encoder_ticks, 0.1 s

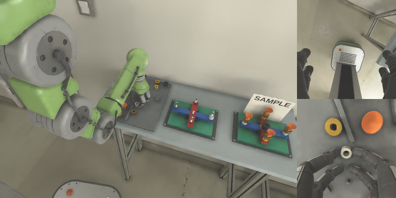R joints 15 -1 15 91 131 133 56, 447 -295 24, 0 0 -100, 51 86 0, 19, tips 19 -17 147, 18 18 147, -18 11 147, -18 -13 146. L joints -17 -35 85 64 118 150 -125, 416 94 168, 0 0 -100, 17 -98 0, 126, tips 18 74 147, 18 -74 147, -18 -74 147, -18 74 147. Torso joints 814. Base. Camera -157 -431 721, 67 10 -74, 15 -99 0
2217,2036,2222,3089,3534,3567,2688,19,19,-17,147,18,18,147,-18,11,147,-18,-13,146,1853,1651,3011,2775,3390,3758,626,126,18,74,147,18,-74,147,-18,-74,147,-18,74,147,814,0,0,2048

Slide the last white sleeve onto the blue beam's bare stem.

2218,2036,2225,3089,3531,3570,2685,19,19,-18,147,18,18,146,-18,6,147,-18,-10,146,1853,1651,3011,2775,3390,3758,626,126,18,74,147,18,-74,147,-18,-74,147,-18,74,147,814,0,0,2048
